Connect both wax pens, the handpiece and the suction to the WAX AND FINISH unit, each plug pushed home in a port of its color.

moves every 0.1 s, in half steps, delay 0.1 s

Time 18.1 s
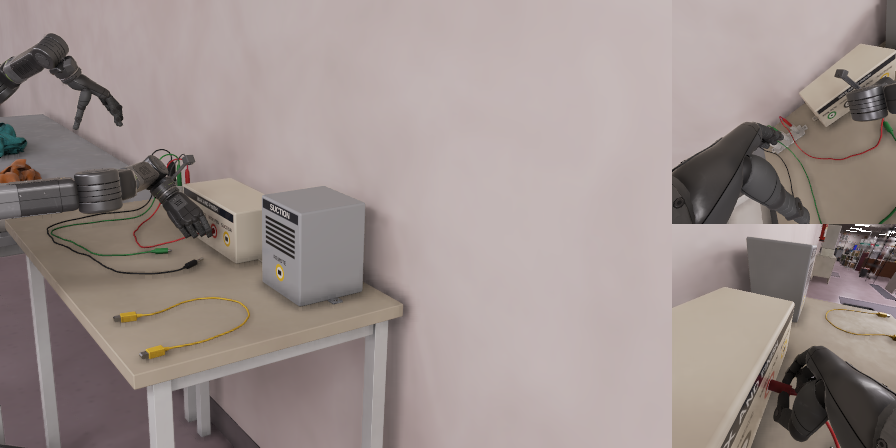C518 R418665732542587527554500416002t516534606i518557608m506545563r490543556l478542551e369617666 L340599770500600500416500445096t515512623i521394624m504394625r487393622l472396602e260578802

R495496498
R495496498
R495494498
hold
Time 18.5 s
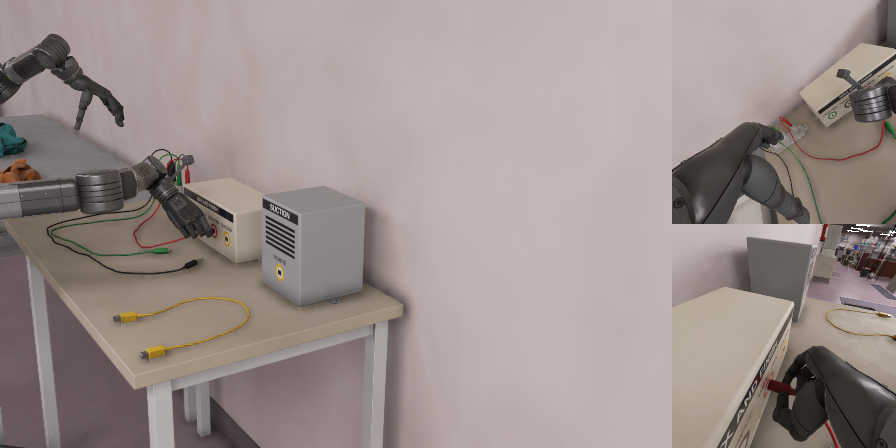C518 R418665732542587527554500416002t517534606i518557608m506545563r490543556l478542551e370616664 L340599771500600500417500445096t515512623i521394624m504394625r487393622l472396602e260578802

hold
R496496502t503516492i504483489
R498496501t501506498i501493497
R498496501t500499500i500501500
R498496501t500499500
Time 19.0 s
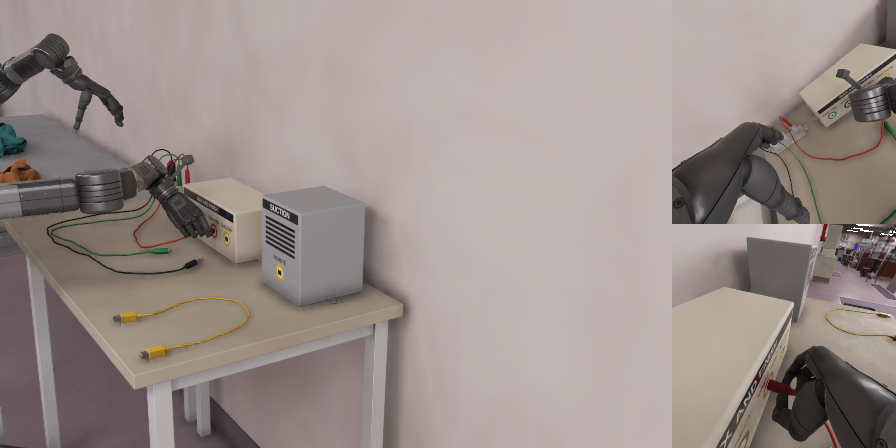C518 R417665732542587527555500416003t517533607i518557609m506545563r490543556l478542551e370616664 L340599770500600500416500445096t515512623i521394624m504394625r487393622l472396602e260578802

R498496501t500498499i500501499
R497492499t500498499i500501499
R491478495498496501500t500494499i499506499m500500502r500499501l500499501
R484466490498492501500t499490501i498513499m500499506r500500503
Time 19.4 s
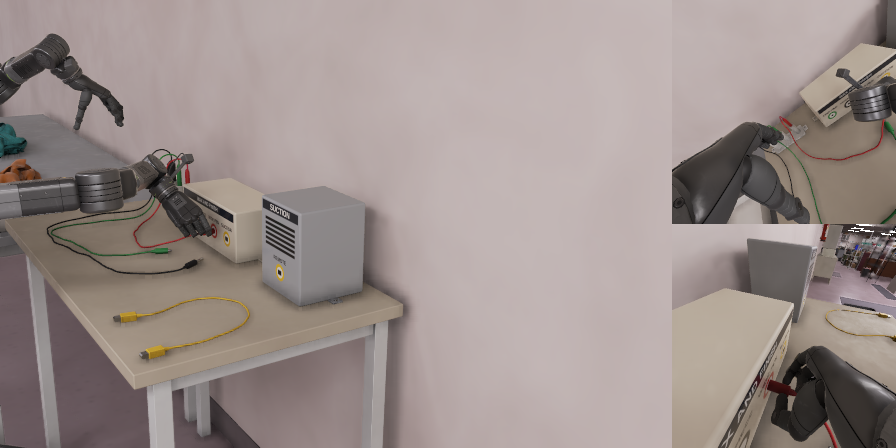C518 R417664732542587527555500416007t517530606i518560608m506545563r490543556l478542551e370616664 L340599771500600500416500445096t515512623i521394624m504394625r487393622l472396602e260578802

R480462485500492500500t498488502i498516500m500498507r500499504l500499503
R478462481500492500500t498490502i499513500m500499507r500499503l501498506
R474466481500490500500t498494500i499507500m500500505r500497504
R472470482500490500500r500498504l500500503
